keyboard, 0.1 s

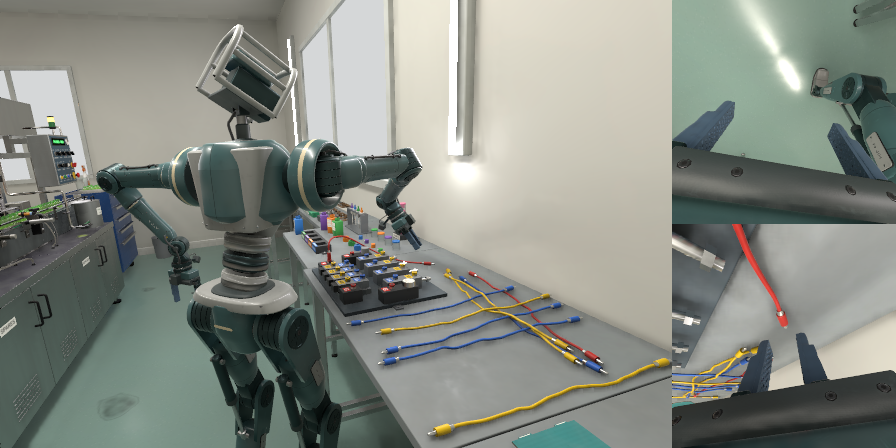R 286 404 1327, 52 83 -23, 39 1 92, 29. L -576 541 1240, 1 100 -1, 89 -2 -46, 110. Base. Camera 1332, -1 22 97, 100 6 0

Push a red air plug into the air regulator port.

R> d3 f3 s1
